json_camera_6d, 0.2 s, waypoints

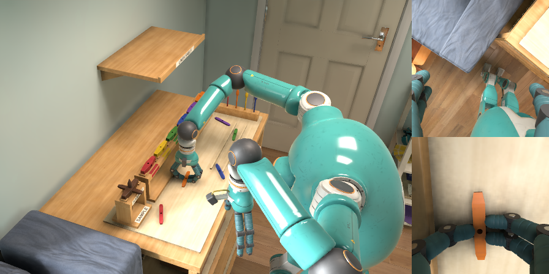R -78 169 1562, -5 81 58, 98 16 -14, 11, tips 0 -15 130, 12 13 131, -12 13 131. L 76 228 1007, -4 81 59, -23 -58 78, 126, tips 0 75 145, 12 -74 147, -12 -74 147. Base. Camera 1063, 4 -81 -59
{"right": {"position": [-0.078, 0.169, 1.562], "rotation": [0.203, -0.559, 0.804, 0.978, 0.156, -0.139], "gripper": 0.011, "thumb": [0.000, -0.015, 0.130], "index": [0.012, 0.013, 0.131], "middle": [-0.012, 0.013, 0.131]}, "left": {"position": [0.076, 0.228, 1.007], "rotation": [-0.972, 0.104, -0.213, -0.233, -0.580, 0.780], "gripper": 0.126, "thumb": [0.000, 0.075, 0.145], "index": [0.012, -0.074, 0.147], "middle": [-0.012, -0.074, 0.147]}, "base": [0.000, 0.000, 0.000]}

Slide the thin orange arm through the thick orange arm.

{"right": {"position": [-0.077, 0.170, 1.564], "rotation": [0.203, -0.560, 0.803, 0.978, 0.155, -0.140], "gripper": 0.000, "thumb": [0.000, -0.011, 0.126], "index": [0.012, 0.009, 0.128], "middle": [-0.012, 0.009, 0.128]}, "left": {"position": [0.076, 0.227, 1.007], "rotation": [-0.972, 0.104, -0.213, -0.233, -0.580, 0.780], "gripper": 0.126, "thumb": [0.000, 0.075, 0.145], "index": [0.012, -0.074, 0.147], "middle": [-0.012, -0.074, 0.147]}, "base": [0.000, 0.000, 0.000]}
